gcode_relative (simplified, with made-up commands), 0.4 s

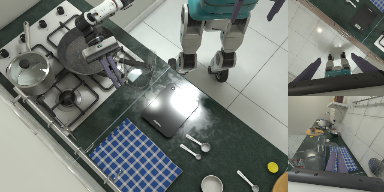R 586 -534 243, 81 43 -39, 48 -88 2, 10. L 372 -26 326, 0 0 -100, 0 -100 0, 128. Camera 1049 -451 1158, -41 1 -91, 4 100 -1

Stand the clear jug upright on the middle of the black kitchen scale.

T1 G91 G1 X58.8 Y67.2 Z-8.8 A2.6 B0.7 C7.7 S0.0
